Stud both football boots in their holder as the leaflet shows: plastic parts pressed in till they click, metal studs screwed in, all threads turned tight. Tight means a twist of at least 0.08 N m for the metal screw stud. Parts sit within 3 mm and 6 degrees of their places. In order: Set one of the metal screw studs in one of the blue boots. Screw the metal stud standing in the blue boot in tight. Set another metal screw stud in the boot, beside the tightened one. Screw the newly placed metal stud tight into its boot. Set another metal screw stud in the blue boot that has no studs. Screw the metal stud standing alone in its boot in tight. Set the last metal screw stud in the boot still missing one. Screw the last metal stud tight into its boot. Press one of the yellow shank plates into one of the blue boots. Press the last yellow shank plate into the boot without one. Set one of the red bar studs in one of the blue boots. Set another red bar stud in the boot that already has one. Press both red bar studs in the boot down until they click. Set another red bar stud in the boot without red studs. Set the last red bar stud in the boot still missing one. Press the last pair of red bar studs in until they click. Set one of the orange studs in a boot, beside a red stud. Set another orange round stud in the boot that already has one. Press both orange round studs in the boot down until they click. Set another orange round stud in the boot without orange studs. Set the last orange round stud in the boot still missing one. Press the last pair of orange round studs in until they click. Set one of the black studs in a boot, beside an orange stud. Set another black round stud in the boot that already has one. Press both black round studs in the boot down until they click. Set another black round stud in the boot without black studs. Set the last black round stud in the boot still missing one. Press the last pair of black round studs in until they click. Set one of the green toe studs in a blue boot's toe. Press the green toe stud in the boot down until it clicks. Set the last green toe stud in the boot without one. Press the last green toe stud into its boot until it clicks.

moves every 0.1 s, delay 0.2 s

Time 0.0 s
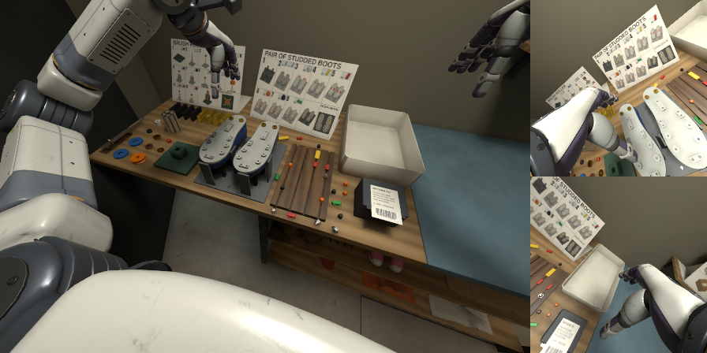C550 R595535337500600500534500594096t515488623i521606624m504606625r487607622l472604602e625529254 L474551370500600500466500406096t515512623i521394624m504394625r487393622l472396602e399546323 E519550

hold
Rm500498500
Ri498500500m500481499r500489501l500498501
Ri496500500m500456485r500458494l502476507
Ri495500500m502445462r502437467l506446496
Rm502460456r503450448l507439468
Ri498500500l505462455
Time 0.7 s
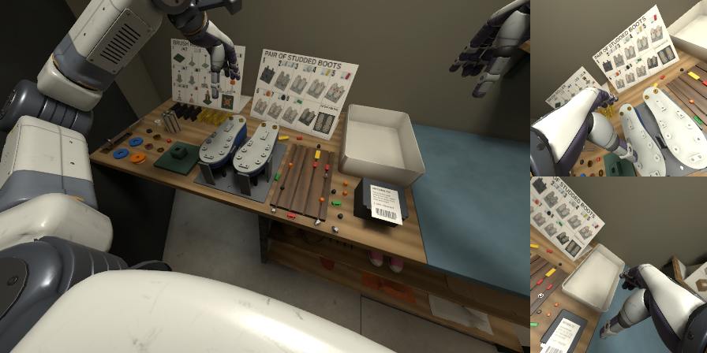C550 R594535337500600500534500594086t515488623i518605624m504572617r487576620l473589608e625529254 L474551370500600500466500406096t515512623i521394624m504394625r487393622l472396602e399546323 E519550

Rl501489465
Rm500499494l500500486
Rm500500495r500501495l501500495
R500498500l501501497 L500498500
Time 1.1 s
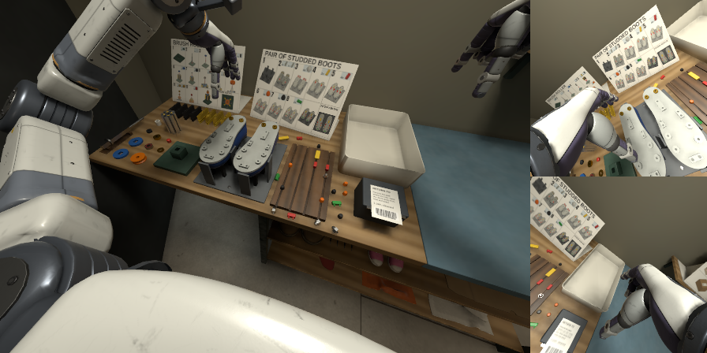C550 R594535337500600500534500594072t515488623i515605624m506543579r490539571l478538564e625529254 L474551370500600500466500406096t515512623i521394624m504394625r487393622l472396602e399546323 E519550

R500494500r500500498l501500498e500494500 L500494500e500494500
R500487500r500500499l500501499e500487500 L500487500e500487500
R500480500e500480500 L500480500e500480500
R500475499e499476500 L500475499e501477500
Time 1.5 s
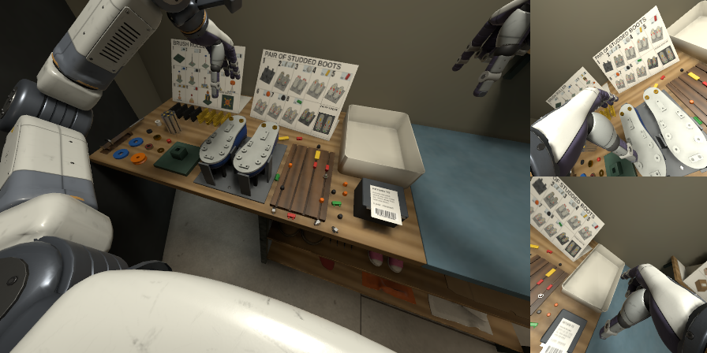C551 R594534337500600500534500594072t515488623i515605624m506544574r490540567l479538560e625530254 L474551370500600500466500406096t515512623i521394624m504394625r487393622l472396602e399547323 E519550

R500474500e499476501 L500474500e501477501
R500474500e499476501 L500474500e501476501
R500476501e500477501 L500476500e501476500
R500476500e500476500 L500477500e500476500
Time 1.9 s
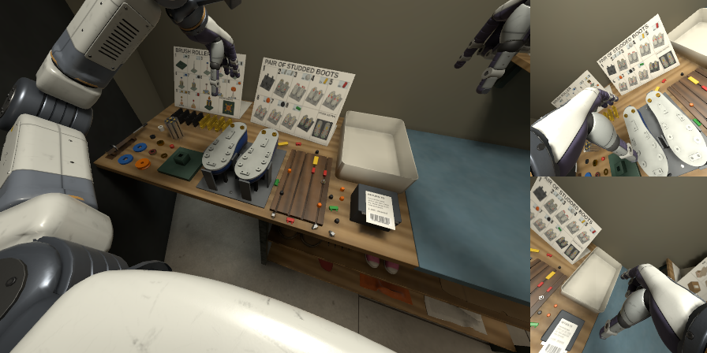C550 R595533337500600500534500594072t515488623i515605624m506544574r490540566l479539560e624530254 L474550370500600500466500406096t515512623i521394624m504394625r487393622l472396602e399547323 E519550

R500477500e500477500 L500477500e500477500
R500478499e500478499 L500478500e500478500
R500480500e500479500 L500479500e500479500
R500480500e500479500 L500480500e500479500
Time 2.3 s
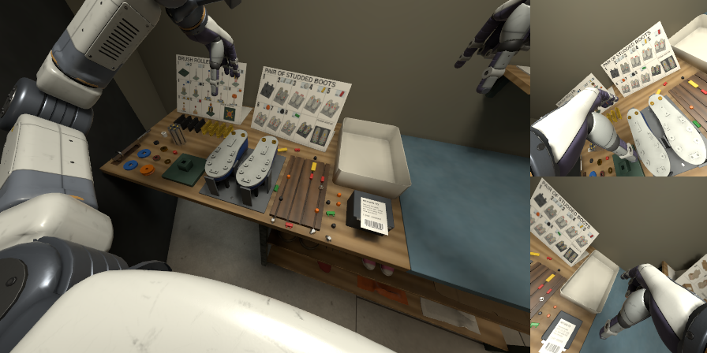C550 R595533337500600500534500594072t515488623i515605624m506544574r490540566l479539560e624530254 L474549370500600500466500406096t515512623i521394624m504394625r487393622l472396602e399547323 E519550

R500479501e500479500 L500478500e500478500
R500479500e500479500 L500480500e500479500
R500480500e500479500 L500480500e500480500
R500479500e500479500 L500479500e500479500
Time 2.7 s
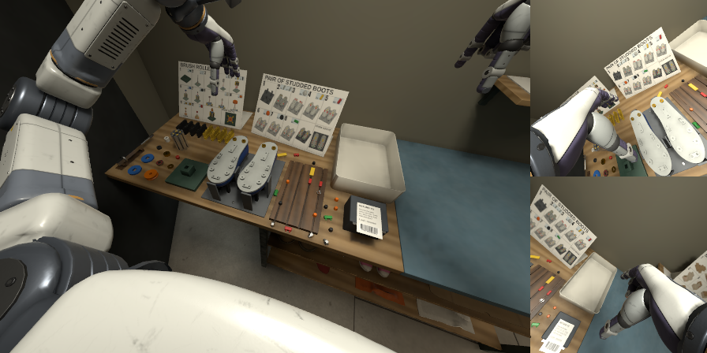C551 R595533337500600500534500594072t515488623i515606624m506544574r490540566l479539560e624529254 L474549370500600500466500406096t515512623i521394624m504394625r487393622l472396602e399546323 E519550

R500480500e500480500 L500479500e500479500
R500480500e500480500 L500480500e500480500
R500482500e501481500 L500482500e500481500
R500484500e502481499 L500484500e498481499
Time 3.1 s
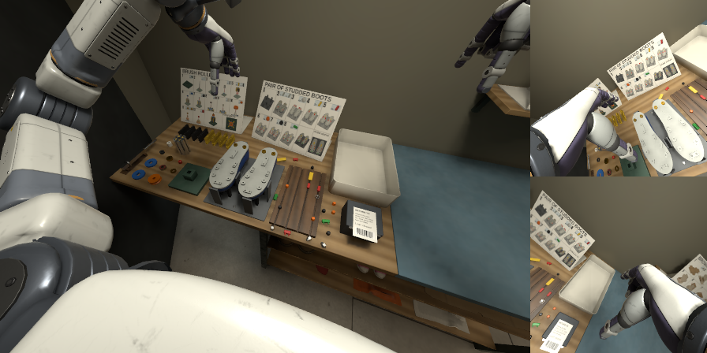C550 R595533337500600500534500594072t515488623i515606624m506544574r490540566l479539560e624529254 L474549370500600500466500406096t515512623i521394624m504394625r487393622l472396602e399546323 E519550

R500490500e502487499 L500490500e499486498
hold
R500500500
hold
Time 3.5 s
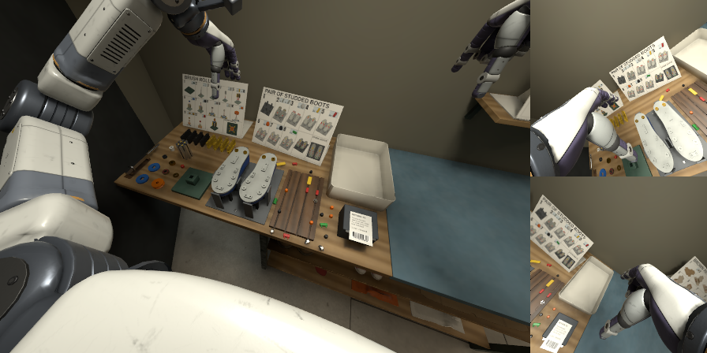C550 R595535337500600500534500594072t515488623i515606624m506544574r490540566l479539560e625530254 L474552370500600500466500406096t515512623i521394624m504394625r487393622l472396602e399547323 E519550

hold
hold
R506508496500503500500t500504501i500496501 L502509496501500499500
R513519493500507500500t500512501i500489501 L505520492501499498500
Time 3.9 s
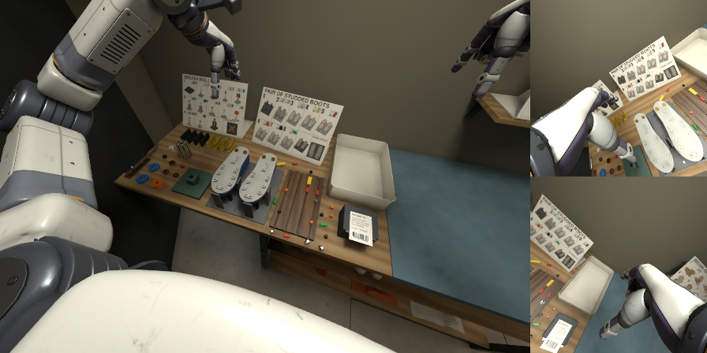C551 R594535337500600500534500594072t515488623i515606624m506544574r490540566l479539560e625529253 L474551370500600500466500406096t515512623i521394624m504394625r487393622l472396602e398546323 E519550

R520530490500510500500t500512501i500487501 L509531489502498498500
R524536489500512500500t500513500i500487500 L511536487503498497500
R528542487500514500500t500512500i500487500 L512543485503498496500
R530545485500516500500t500513500i500487500 L513547483503498496500
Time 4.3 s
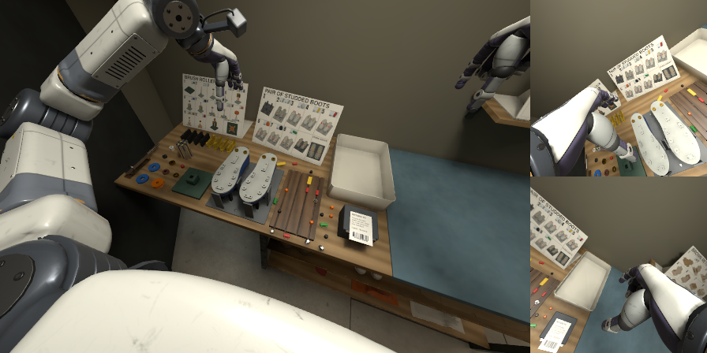C550 R600543334500600500543500590054t515500624i516593625m506544574r490540566l479539560e628533250 L476560367502600502468503405096t515512623i521394624m504394625r487393622l472396602e397550322 E519550

R531547484500517500500t500513500i500487500 L513550482503498496500
R533549484500517500500t500511500i500488500 L514552482503498496500
R533550484500517500500t500509500i500489500 L514551482503498496500e493517493
R532548484500516500500t500509500i500496500 L514549482504498496500
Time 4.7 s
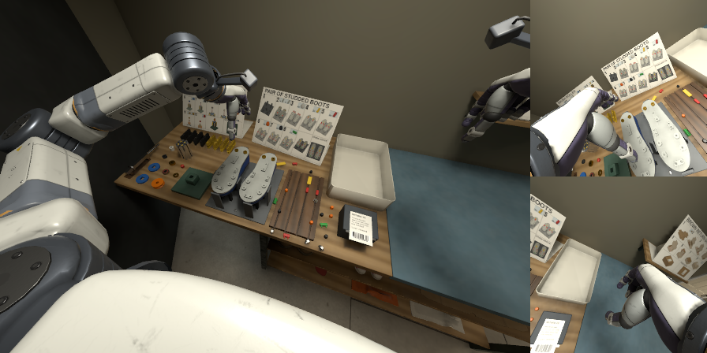C550 R611560328500600500561500579030t515515624i516576625m506543574r490540566l479539560e633541241 L481578361507599507471509405096t515512623i521394624m504394625r487393622l472396602e393557319 E519550

R529544485500515500500t500504500i500496500 L513545483504499496500
R526539487499514500500t500506498i500491498m500500499r500500499l500500499 L511541485503499496500
R521533489500511500500t500503500i499497500m501500500r500500499 L509535488502499497500
R517526492500509500500t501511498i501491498m500500499r500500499 L507528491502499498500
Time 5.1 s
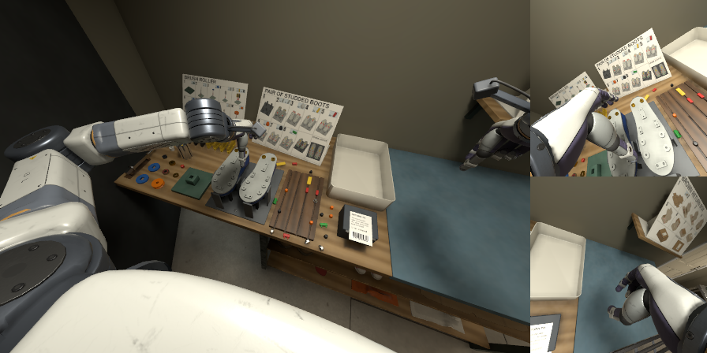C550 R623579322500600500577500564017t515524624i516569625m506543574r490540566l479539560e636548231 L486597354513598512473515405096t515512623i521394624m504394625r487393622l472396602e391564316 E519550

R511515495t500500501i500503501m500500501r500500501 L504517494
R504506498r500500501l500500501
Ri499505501
L500500500
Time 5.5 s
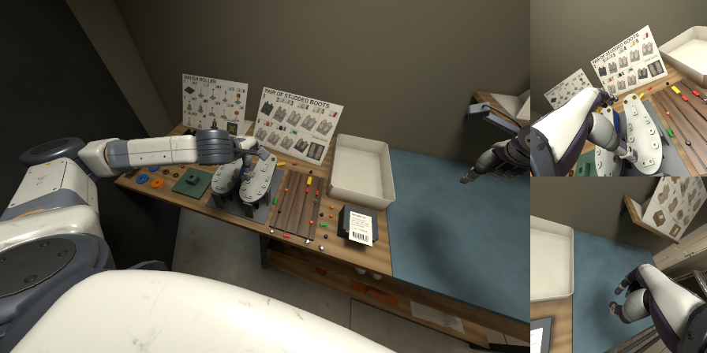C550 R629588319499600500583500556011t515528624i516565625m506543574r490540566l479539559e637552227 L489606351515598514475518405096t515512623i521394624m504394625r487393622l472396602e392570316 E519550

hold
Le501503500
Le502515497
Le504527494
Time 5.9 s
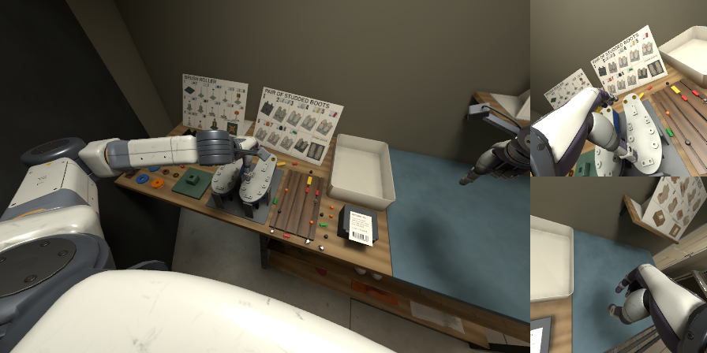C550 R629588319500600500583500556013t515527624i515567625m506543574r490540566l479539560e637552227 L489606351515598514475518405096t515512623i521394624m504394625r487393622l472396602e392571316 E519550

Le506533492
Le508534491
Le510536490
Le513538489
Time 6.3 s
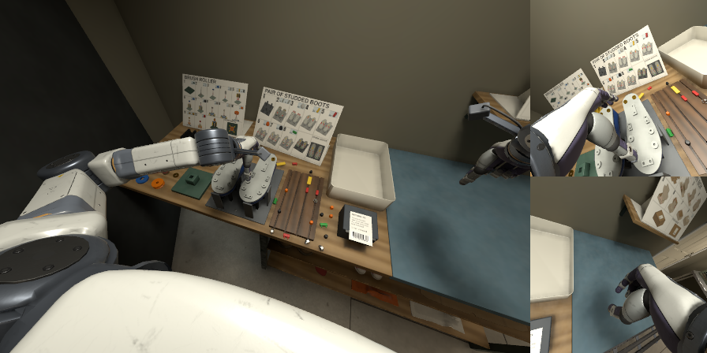C550 R629588319500600500583500556013t515527624i515567625m506543574r490540566l479539560e637552227 L489606351515598514475518405096t515512623i521394624m504394625r487393622l472396602e393579314 E519550

Le516539488
Le519540487
Le523541485
Le527542484
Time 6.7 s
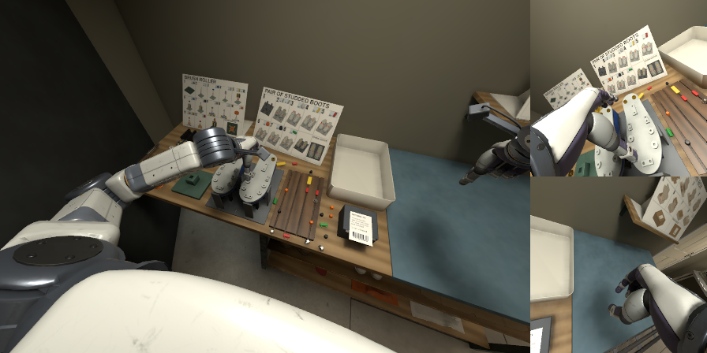C550 R629588319500600500583500556013t515527624i515567625m506543574r490540566l479539560e637552227 L489606351515598514475517405096t515512623i521394624m504394625r487393622l472396602e398593309 E519550

Le531541482
Le535539481
Le538536480
Le542534480
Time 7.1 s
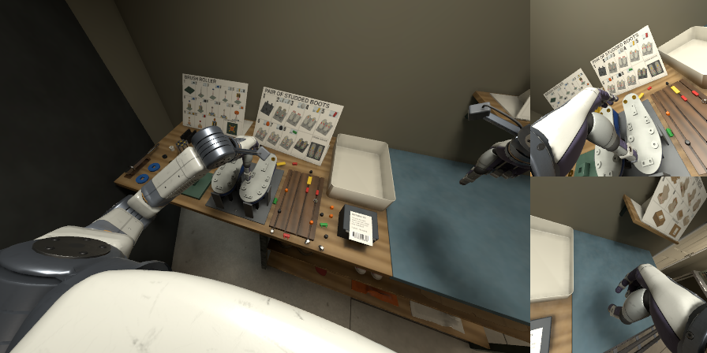C551 R629587319500600500583500556013t515527624i515567625m506543574r490540566l479539560e637552227 L489606351515598514475517405096t515512623i521394624m504394625r487393622l472396602e408609303 E519550

Le545531479
Le548527479
Le538518484
hold
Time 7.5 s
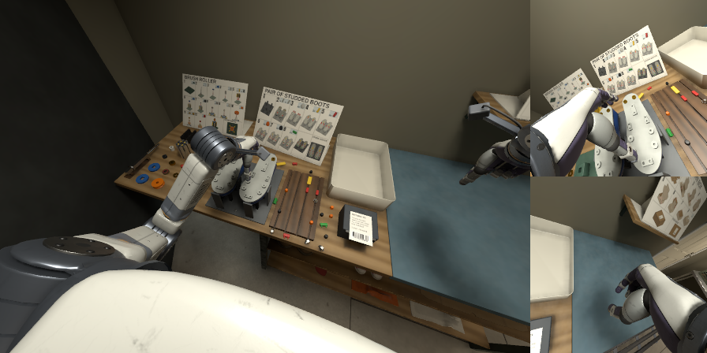C550 R629588319500600500583500556013t515527624i515567625m506543574r490540566l479539560e637552227 L489606351515598514475517405096t515512623i521394624m504394625r487393622l472396602e424623295 E519550

hold
L499500501
hold
hold
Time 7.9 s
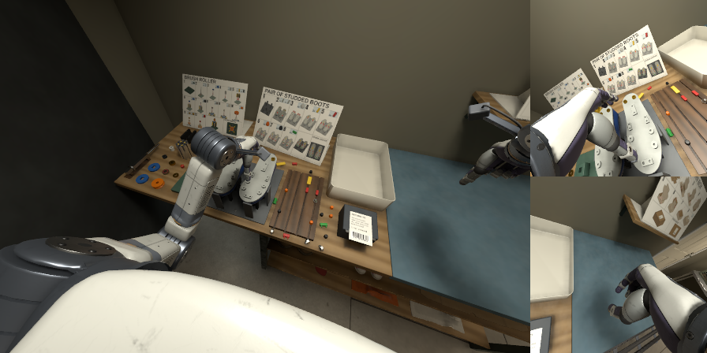C550 R629588319500600500583500556013t515527624i515567625m506543574r490540566l479539560e637552227 L489606351515598514475517405096t515512623i521394624m504394625r487393622l472396602e433627291 E519550

B500500502
B500502508
B500504519
B500506532
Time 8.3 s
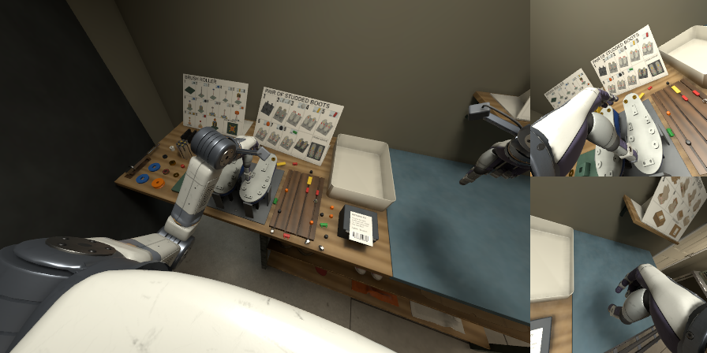C550 R629588319500600500583500556013t515527624i515567625m506543574r490540566l479539560e637552226 L489606351515598514475518405096t515512623i521394624m504394625r487393622l472396602e433627291 E519550

B500508544
B501511553
B501513561
B501514568
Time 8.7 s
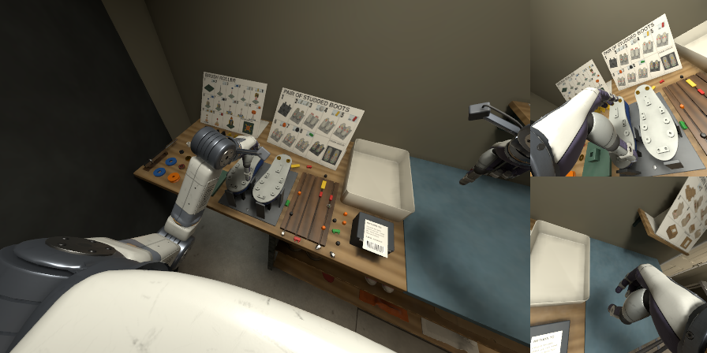C550 R629588319499600500583500556013t515527624i515567625m506543574r490540566l479539560e637552224 L489606351515598514475518405096t515512623i521394624m504394625r487393622l472396602e435627292 E519550

B503515575
B504515578
B504516581
B505515580
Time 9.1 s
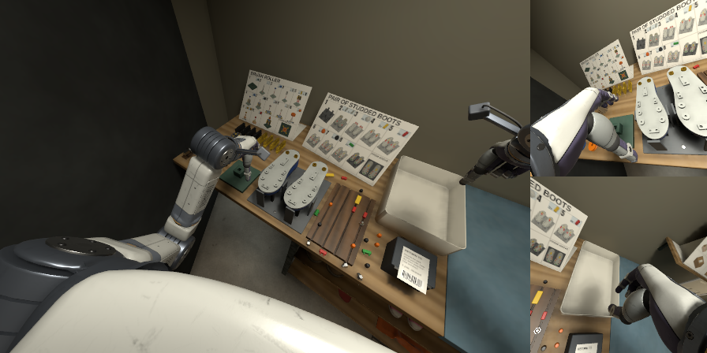C550 R629588319499600500583500556013t515527624i515567625m506543574r490540566l479539560e637552227 L489606351515598514475518405096t515512623i521394624m504394625r487393622l472396602e433627291 E519550

B507515579
B507514577
B507512570
B507510564
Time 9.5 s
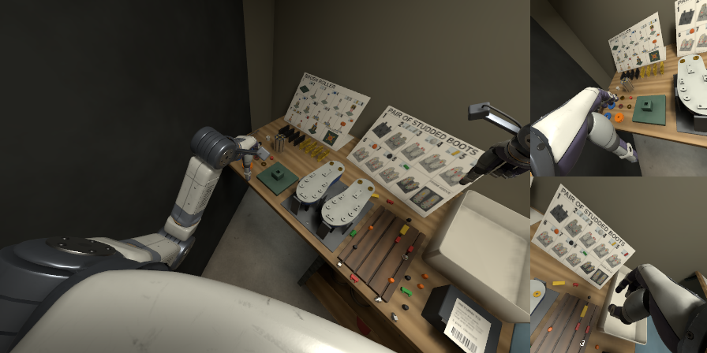C550 R629588319500600500583500556013t515527624i515567625m506543574r490540566l479539560e638552222 L489606351515598514475518405096t515512623i521394624m504394625r487393622l472396602e436627292 E519550

B506509556
B505507545
B505505535
B504504524
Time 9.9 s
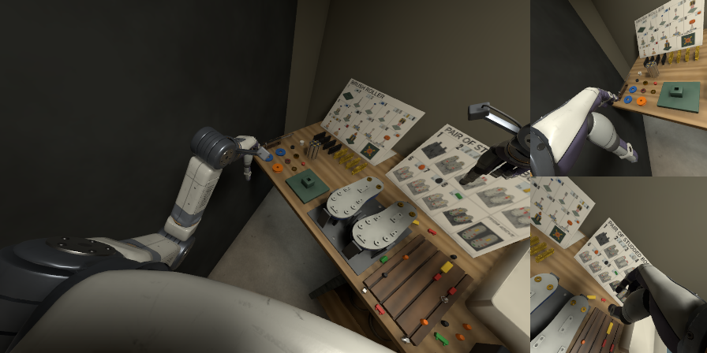C551 R629588319500600500583500556013t515527624i515567625m506543574r490540566l479539560e637552224 L489606351515598514475518405096t515512623i521394624m504394625r487393622l472396602e434627291 E519550

B502502512
hold
hold
hold
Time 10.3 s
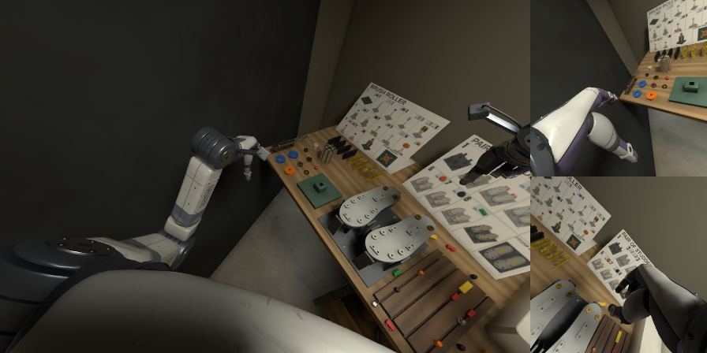C551 R629588319500600500583500556013t515527624i515567625m506543574r490540566l479539560e637552226 L489606351515598514475518405096t515512623i521394624m504394625r487393622l472396602e433627290 E519550

hold
hold
hold
hold
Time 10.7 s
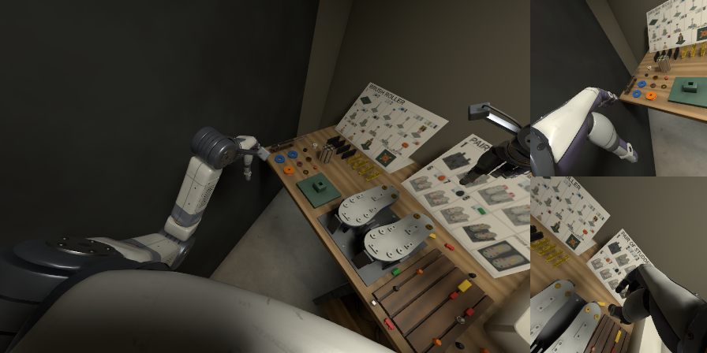C550 R629588319500600500583500556013t515527624i515567625m506543574r490540566l479539560e637552227 L489606351515598514475518405096t515512623i521394624m504394625r487393622l472396602e433627291 E519550

hold
E496500
E479501
E449504
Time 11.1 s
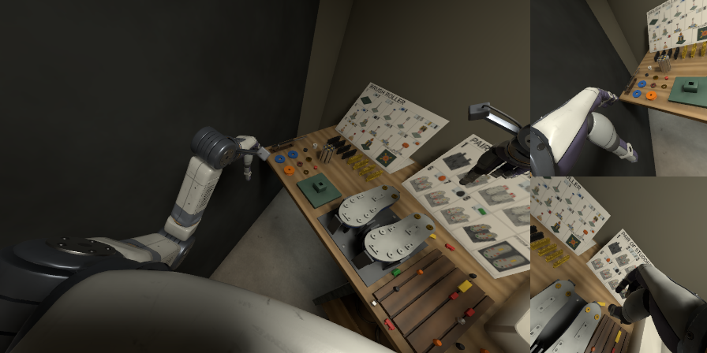C550 R629588319500600500583500556013t515527624i515567625m506543574r490540566l479539560e637552227 L489606351515598514475518405096t515512623i521394624m504394625r487393622l472396602e433627291 E519550

E414506
E384508
E364509
E357510
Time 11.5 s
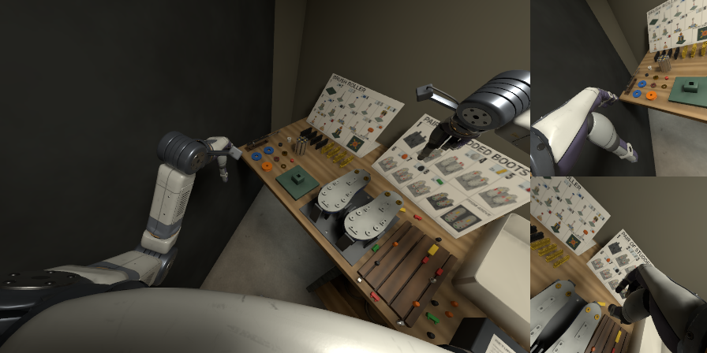C552 R598587353500600500563500578013t515527624i515567625m506543574r490540566l479539560e632551267 L454606344510598518503518402096t515512623i521394624m504394625r487393622l472396602e418627270 E502552

E365509
E387508
E420505
hold
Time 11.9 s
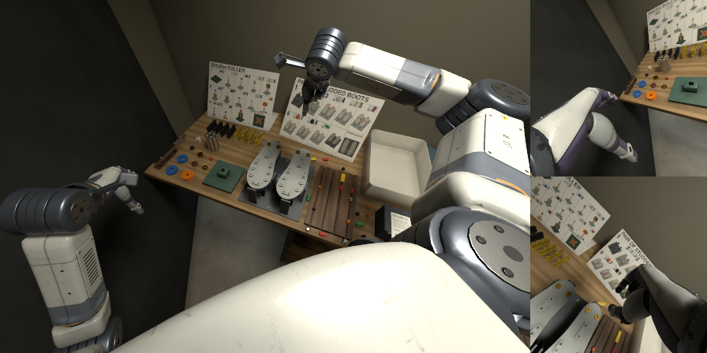C554 R523586387500600500516500599013t515527624i515567625m506543574r490540566l479539560e595551329 L403605308500598521552518416096t515512623i521394624m504394625r487393622l472396602e409626225 E473554

hold
hold
hold
hold
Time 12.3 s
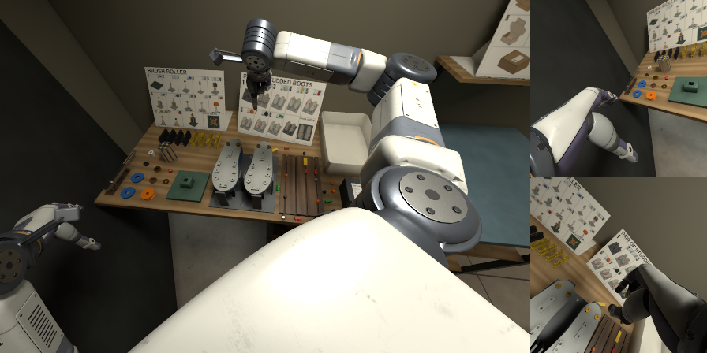C554 R490586389500600500495500600013t515527624i515567625m506543574r490540566l479539560e573550347 L389605286496598520568518429096t515512623i521394624m504394625r487393622l472396602e411626207 E461554

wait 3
R499501499499500501500
R496504496497500502500
R493507493495500504500
R490510490492500506500
R488512487489500508500
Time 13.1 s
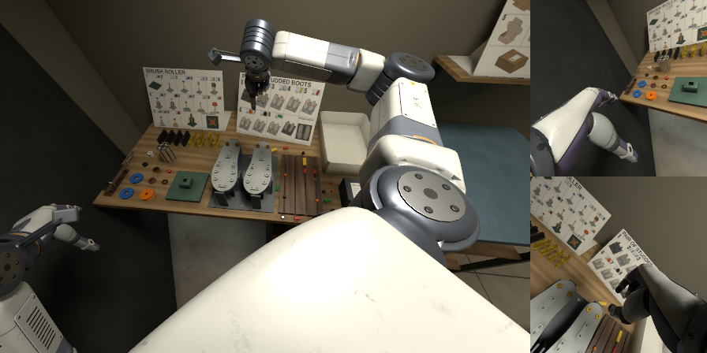C554 R489587388498600497495502600013t515527624i515567625m506543574r490540566l479539560e572551348 L389605286496598520568518429096t515512623i521394624m504394625r487393622l472396602e411626207 E460554

R485514483487500510500e499510500
R482514479485500512500e501514499
R479514476482501514500e501515499
R477513473479502516500e500513499
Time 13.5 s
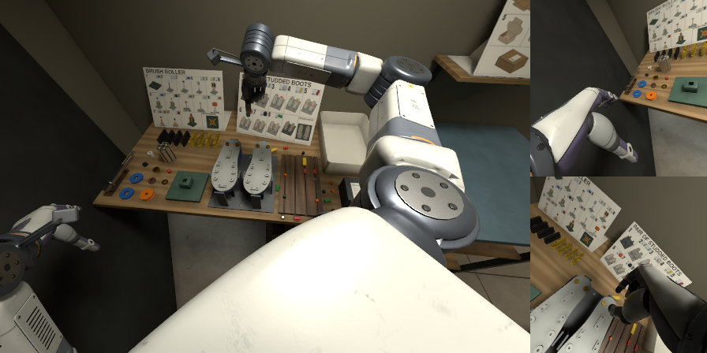C554 R484591383488598485494514599013t515527624i515567625m506543574r490540566l479539560e572553348 L389605286496598520568518429096t515512623i521394624m504394625r487393622l472396602e411626207 E460554

R476511470476504517500e502516498
R475507468473505519500e503517497
R474502468470507520500e504519496
R475497469468509521500e505519495
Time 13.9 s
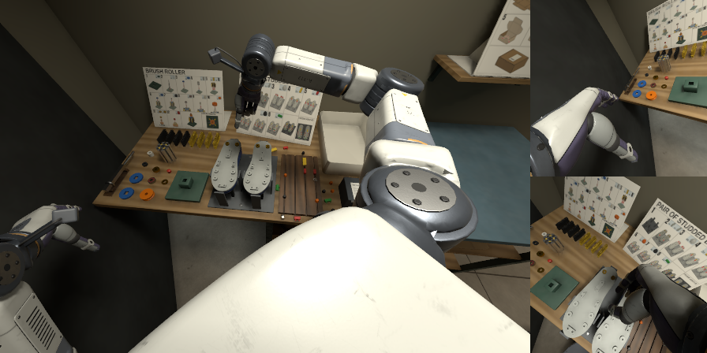C554 R474596372468587461491538592013t515527624i515567625m506543574r490540566l479539560e572558347 L389605286496598520568518429096t515512623i521394624m504394625r487393622l472396602e411626207 E460554

R476490472466511522500e505520494
R477485477463513522500e506521493
R479479483460515522500e506523492
R483473491458517522500e509522490
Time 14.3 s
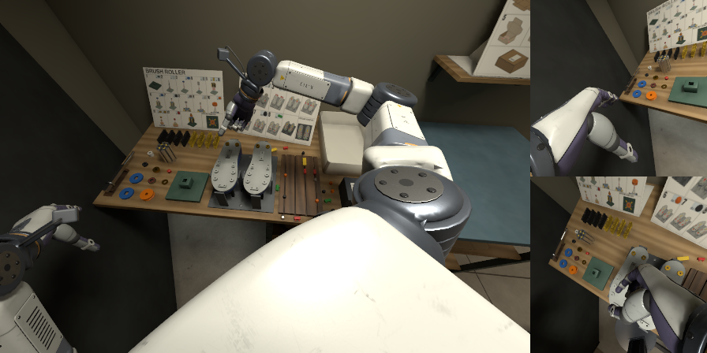C554 R463594359442552437485569571013t515527624i515567625m506543574r490540566l479539560e573566346 L389605286496598520568518429096t515512623i521394624m504394625r487393622l472396602e412626207 E460554

R487469499455519522500e511522488
R493467508453521522500e512520487
R498467517451522521500e513521485
R504468528449523520500e513519485
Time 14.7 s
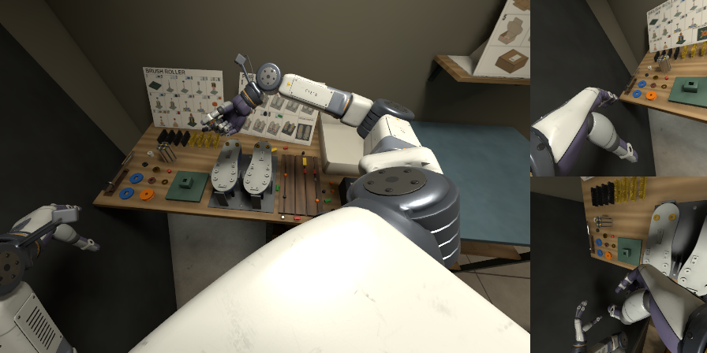C554 R455580355419487443469592523013t515527624i515567625m506543574r490540566l479539560e577576341 L389605286496598520568518429096t515512623i521394624m504394625r487393622l472396602e412626207 E460554

R510469538447524521500e514520483
R518468548444526523500e513521482
R525466553444527524500e511521482
R532467554446526525500
